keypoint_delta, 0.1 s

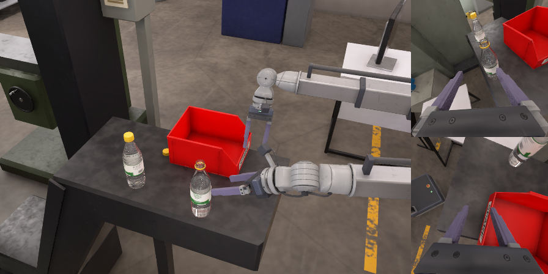R 169 824 977, -15 91 -38, -98 -8 18, 52. L 53 734 704, -74 53 41, 59 22 78, 80. Camera 936, 0 63 78, 100 0 0

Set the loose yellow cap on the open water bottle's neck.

R483497537494493483498500499 L481490539483465513498494498
